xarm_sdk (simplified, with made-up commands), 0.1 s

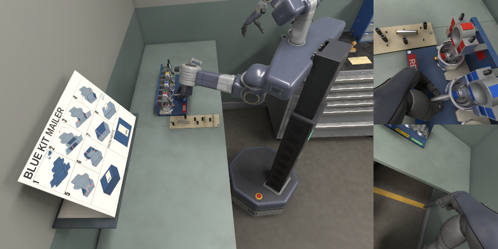R 421 -367 242, -23 -11 -97, 87 41 -26, 96, tips 15 -12 123, 21 106 124, 4 106 125, -13 107 122, -28 104 102. L 598 198 40, 67 7 -74, 60 -65 47, 2, tips 14 -35 124, 16 -59 125, 6 -45 62, -10 -43 56, -22 -42 51. Base. Camera -249 936 1074, 47 -43 -77, -75 -66 -9
right.set_servo_cartesian([420.9, -367.2, 242.3, -165.0, 0.0, 115.1])
right.set_gripper_position(850)
right.move_thumb(15.0, -12.0, 123.1)
right.move_index(21.1, 105.7, 124.2)
right.move_middle(4.0, 106.3, 125.3)
right.move_ring(-12.5, 106.7, 121.6)
right.move_little(-28.2, 104.4, 102.2)
left.set_servo_cartesian([598.4, 197.9, 40.2, 147.6, -28.5, 59.3])
left.set_gripper_position(17)
left.move_thumb(14.0, -35.5, 124.3)
left.move_index(15.7, -59.5, 124.8)
left.move_middle(6.5, -45.2, 62.5)
left.move_ring(-10.1, -42.7, 55.6)
left.move_little(-21.9, -41.6, 50.7)
base.move(0.0, 0.0, 0.0)

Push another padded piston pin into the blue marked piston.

right.set_servo_cartesian([421.1, -367.1, 242.3, -164.9, 0.0, 115.1])
left.set_servo_cartesian([603.4, 202.0, 39.9, 147.6, -28.5, 59.5])
left.set_gripper_position(0)
left.move_thumb(16.8, -51.2, 119.2)
left.move_index(17.8, -44.6, 119.2)
left.move_middle(6.4, -45.2, 62.8)
left.move_ring(-10.3, -43.0, 55.3)
left.move_little(-21.5, -41.5, 50.8)
base.move(0.0, 0.1, 0.0)
